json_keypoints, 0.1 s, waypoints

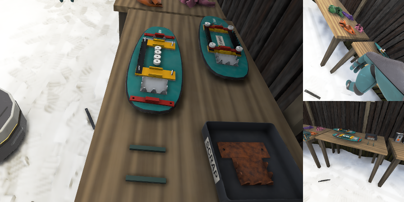R 724 290 951, 1 0 -100, 86 51 0, 31, tips 15 24 122, 24 71 123, 6 71 123, -9 32 79, -18 32 70. Base. Camera 1164 -660 1338, 3 68 -73, 99 7 10
{"arm": {"points": [723.2, 290.1, 1071.0, 702.0, 276.4, 950.9, 746.0, 302.8, 951.1], "thumb": [15.2, 24.3, 121.7], "index": [23.9, 70.8, 123.2], "middle": [6.4, 70.6, 122.8], "ring": [-8.9, 31.7, 78.8], "little": [-18.2, 31.9, 70.5]}, "base": [0.0, 0.0, 0.000]}

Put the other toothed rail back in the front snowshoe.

{"arm": {"points": [723.6, 290.3, 1042.5, 701.6, 276.5, 922.5, 746.3, 302.9, 922.5], "thumb": [14.9, 24.8, 121.7], "index": [23.9, 71.5, 123.2], "middle": [6.5, 71.1, 122.7], "ring": [-9.1, 31.0, 77.6], "little": [-17.7, 32.7, 70.1]}, "base": [-0.6, 0.0, 0.000]}
